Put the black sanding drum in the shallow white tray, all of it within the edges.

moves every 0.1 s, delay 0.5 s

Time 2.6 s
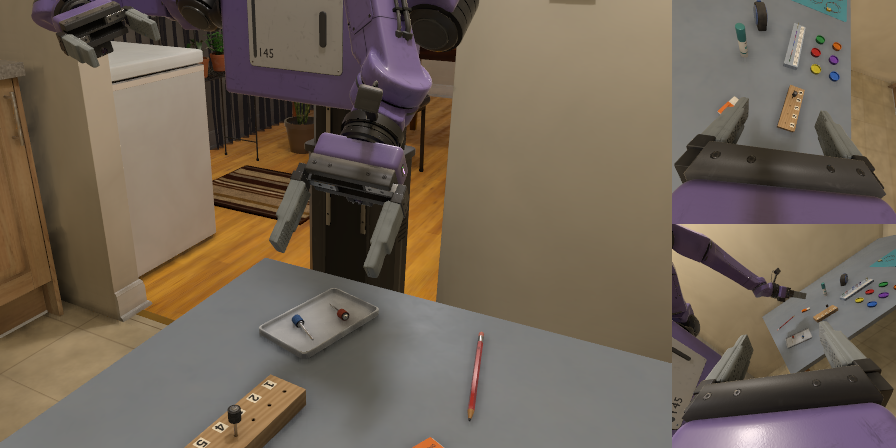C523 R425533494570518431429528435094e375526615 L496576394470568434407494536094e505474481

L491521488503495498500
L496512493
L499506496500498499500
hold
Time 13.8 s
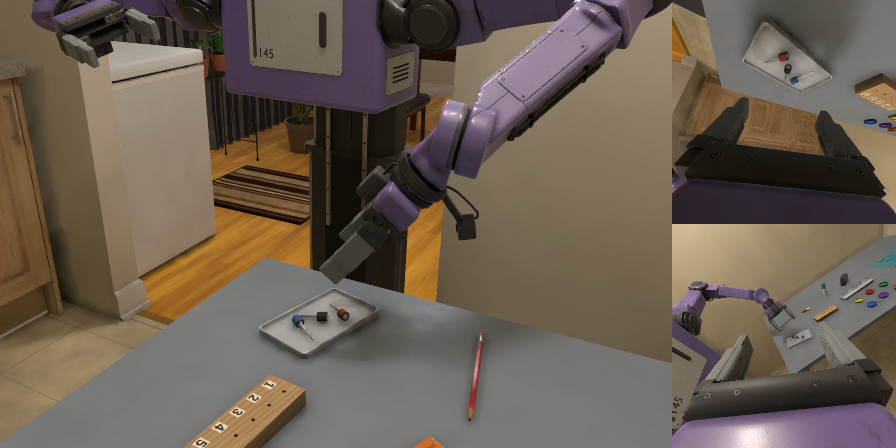C523 R425533494570518431429528435094e375526615 L504592436437576515477499403094e598508470

done
